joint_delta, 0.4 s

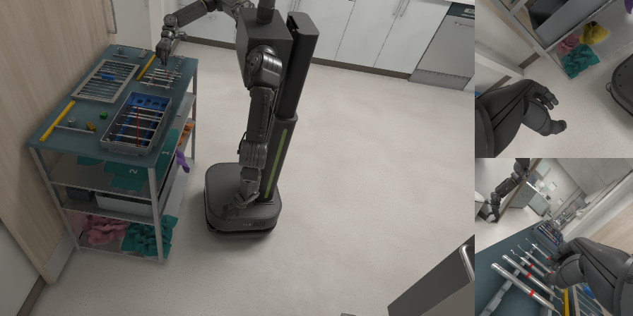R joints 58 79 -79 103 142 -46 -86, 439 -265 929, 11 34 -93, 24 90 36, 12, tips 13 27 105, 20 52 106, 6 52 105, -8 34 55, -18 33 50. L joints 21 56 -119 77 -48 -35 150, 140 380 535, -26 0 -97, -97 0 26, 30, tips 13 -18 105, 18 -61 105, 3 -60 105, -10 -61 102, -23 -62 92. Torso joints 741. Base. Camera 372 1216 1807, -17 -68 -72, -99 13 11

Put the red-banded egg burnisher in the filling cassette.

R451506500471550488413500t500500500i500501500m500500500r500499500l500500500 L500500500500501500499499t500500499i500501500r500500500l500500500 B500500500
